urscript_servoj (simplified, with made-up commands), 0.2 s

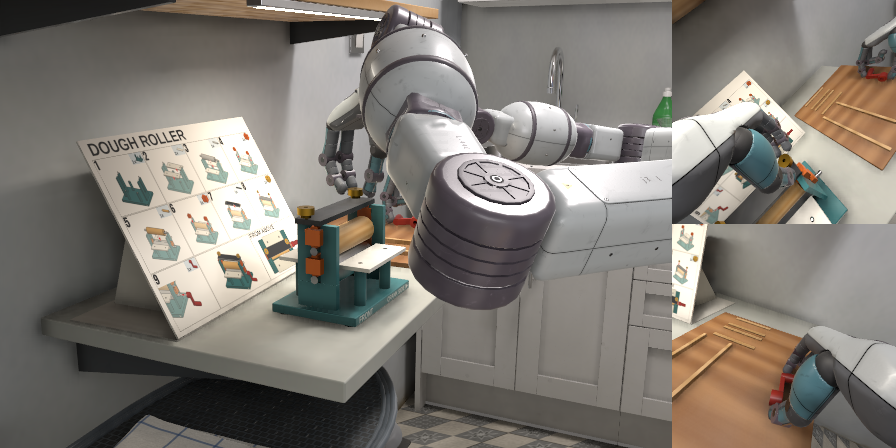R joints 108 63 -66 110 74 -58 48, 779 -225 901, -3 37 -93, 99 11 1, 38, tips 21 14 153, 22 92 154, 9 54 86. L joints 122 54 -62 117 74 -86 41, 712 176 1044, 0 0 -100, -95 32 0, 29, tips 22 -33 153, 34 -83 154, 9 -82 154. Torso joints 284. Base. Camera 231 1228 1249, 43 -87 -23, -90 -44 0
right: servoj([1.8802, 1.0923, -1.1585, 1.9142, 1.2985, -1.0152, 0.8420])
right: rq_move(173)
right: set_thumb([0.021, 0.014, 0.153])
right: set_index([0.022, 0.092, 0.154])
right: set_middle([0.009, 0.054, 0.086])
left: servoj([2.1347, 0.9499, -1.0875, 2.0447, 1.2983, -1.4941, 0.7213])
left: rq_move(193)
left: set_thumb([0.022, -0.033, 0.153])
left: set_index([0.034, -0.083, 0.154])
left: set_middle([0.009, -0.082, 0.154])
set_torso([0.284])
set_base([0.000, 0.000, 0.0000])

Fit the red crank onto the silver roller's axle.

right: servoj([1.8691, 1.0943, -1.1618, 1.9204, 1.2770, -0.9948, 0.8535])
right: rq_move(205)
right: set_thumb([0.023, 0.032, 0.151])
right: set_index([0.024, 0.078, 0.152])
right: set_middle([0.009, 0.054, 0.083])
left: servoj([2.1345, 0.9487, -1.0880, 2.0421, 1.2982, -1.4938, 0.7199])
left: rq_move(194)
left: set_middle([0.009, -0.082, 0.155])
set_base([0.000, 0.000, -0.0002])
